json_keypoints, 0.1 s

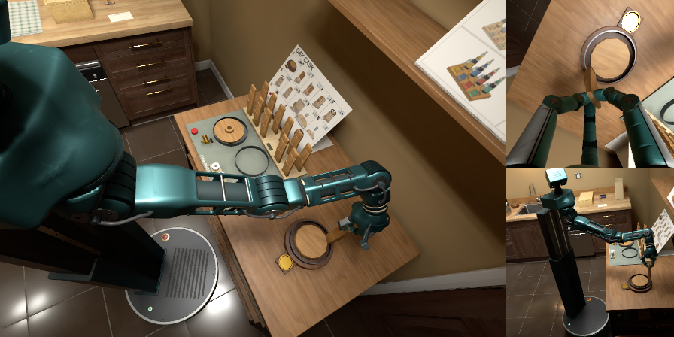R 677 70 205, 0 -1 -100, -62 79 -1, 4, tips 0 -7 149, 14 8 152, -7 4 150. Base. Camera 289 -161 925, 9 49 -86, 99 4 12
{"arm": {"points": [677.8, 71.3, 324.8, 684.7, 60.6, 204.9, 670.1, 79.1, 204.7], "thumb": [0.0, -6.7, 149.4], "index": [13.6, 7.9, 151.9], "middle": [-6.7, 3.9, 149.5]}, "base": [0.0, 0.0, 0.000]}

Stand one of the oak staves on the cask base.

{"arm": {"points": [677.8, 71.3, 321.7, 687.1, 57.7, 201.8, 667.9, 82.1, 201.6], "thumb": [3.0, 4.1, 143.3], "index": [-23.4, -14.1, 117.9], "middle": [16.3, 4.9, 136.5]}}
